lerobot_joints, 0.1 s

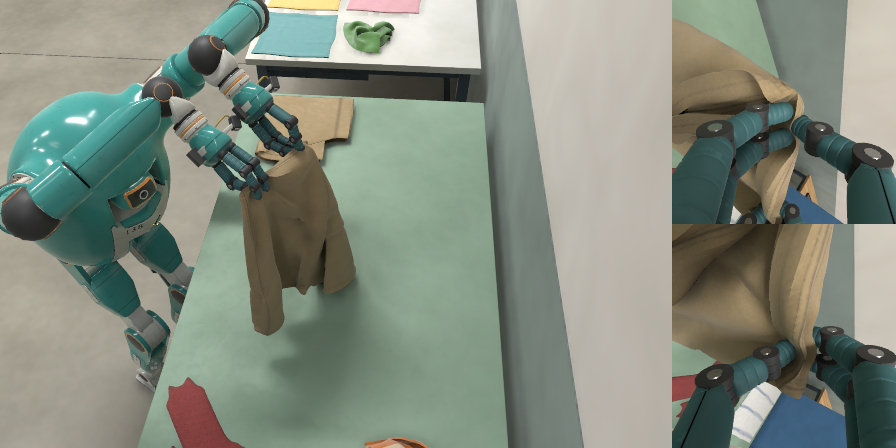R joints 146 51 -75 92 -103 91 -108, 582 -38 1271, 79 0 -62, 62 0 79, 0, tips 0 2 140, 12 17 145, -12 16 146. L joints 154 58 -86 91 -96 84 67, 589 82 1290, 78 0 -62, 62 0 78, 0, tips 0 13 143, 12 -1 144, -12 0 142. Torso joints 411. Base. Camera 1157 -623 2099, -37 54 -75, 84 54 -3
{"right_j1.pos": 146.0, "right_j2.pos": 51.4, "right_j3.pos": -74.5, "right_j4.pos": 91.8, "right_j5.pos": -103.4, "right_j6.pos": 90.7, "right_j7.pos": -108.3, "right_grip.pos": 0, "right_thumb_x.pos": 0.0, "right_thumb_y.pos": 1.8, "right_thumb_z.pos": 140.2, "right_index_x.pos": 11.5, "right_index_y.pos": 17.0, "right_index_z.pos": 145.5, "right_middle_x.pos": -11.5, "right_middle_y.pos": 15.6, "right_middle_z.pos": 145.9, "left_j1.pos": 154.2, "left_j2.pos": 57.8, "left_j3.pos": -86.1, "left_j4.pos": 91.0, "left_j5.pos": -95.7, "left_j6.pos": 83.6, "left_j7.pos": 67.0, "left_grip.pos": 0, "left_thumb_x.pos": 0.0, "left_thumb_y.pos": 13.3, "left_thumb_z.pos": 143.1, "left_index_x.pos": 11.5, "left_index_y.pos": -1.0, "left_index_z.pos": 143.8, "left_middle_x.pos": -11.5, "left_middle_y.pos": 0.5, "left_middle_z.pos": 141.8, "t1.pos": 411.1, "forward.pos": 0.0, "left.pos": 0.0, "turn_left.pos": 0.0}

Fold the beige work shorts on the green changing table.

{"right_j1.pos": 145.9, "right_j2.pos": 51.5, "right_j3.pos": -74.5, "right_j4.pos": 92.0, "right_j5.pos": -103.4, "right_j6.pos": 90.7, "right_j7.pos": -108.2, "right_grip.pos": 0, "right_thumb_x.pos": 0.0, "right_thumb_y.pos": 18.1, "right_thumb_z.pos": 128.4, "right_index_x.pos": 11.5, "right_index_y.pos": -4.0, "right_index_z.pos": 136.4, "right_middle_x.pos": -11.5, "right_middle_y.pos": -5.3, "right_middle_z.pos": 135.9, "left_j1.pos": 154.1, "left_j2.pos": 57.9, "left_j3.pos": -86.2, "left_j4.pos": 91.1, "left_j5.pos": -95.8, "left_j6.pos": 83.6, "left_j7.pos": 67.1, "left_grip.pos": 0, "left_thumb_x.pos": 0.0, "left_thumb_y.pos": -9.8, "left_thumb_z.pos": 130.0, "left_index_x.pos": 11.5, "left_index_y.pos": 15.5, "left_index_z.pos": 134.7, "left_middle_x.pos": -11.5, "left_middle_y.pos": 13.3, "left_middle_z.pos": 135.2, "t1.pos": 411.2, "forward.pos": 0.0, "left.pos": 0.0, "turn_left.pos": 0.0}
